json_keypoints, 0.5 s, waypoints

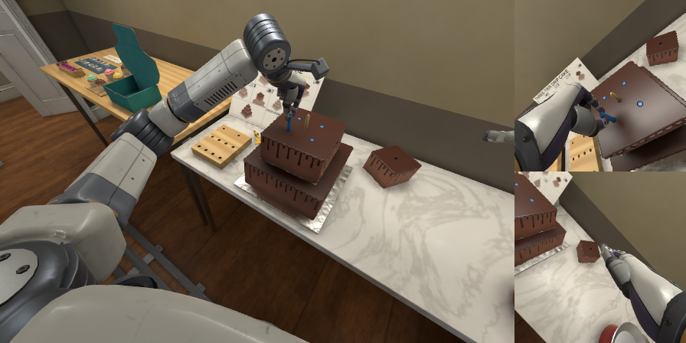R 488 -300 324, -1 5 -100, 100 5 -1, 28, tips 56 104 74, 26 140 101, 4 153 102, -18 145 98, -40 123 85. L 613 120 286, 3 -1 -100, -97 24 -3, 1, tips 15 -35 124, 16 -57 125, 7 -45 65, -10 -42 57, -22 -41 52. Base. Camera 123 29 591, 62 24 -74, 36 -93 0
{"right": {"points": [489.7, -306.2, 443.9, 464.2, -301.1, 324.2, 512.4, -298.9, 323.8], "thumb": [55.7, 103.6, 73.9], "index": [26.4, 140.5, 100.8], "middle": [4.1, 153.3, 102.0], "ring": [-17.8, 144.8, 97.6], "little": [-40.1, 122.6, 85.2]}, "left": {"points": [609.6, 120.9, 406.0, 603.0, 122.6, 285.8, 623.8, 117.3, 286.5], "thumb": [15.3, -34.6, 123.9], "index": [16.0, -57.4, 125.4], "middle": [6.9, -44.6, 64.6], "ring": [-10.5, -42.4, 57.3], "little": [-21.7, -40.9, 52.4]}, "base": [0.0, 0.0, 0.000]}

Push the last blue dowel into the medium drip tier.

{"right": {"points": [490.0, -306.5, 443.6, 464.5, -301.5, 324.0, 512.7, -299.2, 323.5], "thumb": [55.8, 103.6, 74.0], "index": [27.1, 143.0, 97.2], "middle": [4.1, 153.2, 102.0], "ring": [-18.0, 144.7, 97.0], "little": [-40.2, 122.6, 85.1]}, "left": {"points": [609.8, 121.0, 367.6, 603.7, 122.6, 247.4, 623.6, 117.6, 248.0], "thumb": [16.1, -41.1, 122.1], "index": [17.0, -51.1, 123.5], "ring": [-10.6, -42.7, 57.1], "little": [-21.3, -40.9, 52.4]}, "base": [0.0, 0.1, 0.000]}
